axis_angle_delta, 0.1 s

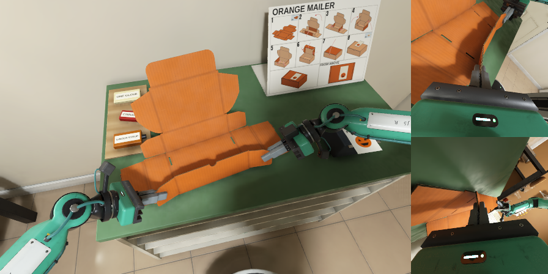R 528 -157 45, 5 85 -52, -89 28 37, 2. L 529 164 44, 5 -85 -52, -89 -28 37, 2. Base. Camera 300 123 612, 52 -20 -83, -37 -93 -1

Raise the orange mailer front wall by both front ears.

right position: 0.6 0.3 0.1; rotation: -0.30 0.84 -0.45 18.4; gripper: 0.0
left position: 0.5 -0.3 0.2; rotation: 0.30 0.84 0.45 18.3; gripper: 0.0
base: 0.0 0.0 0.0
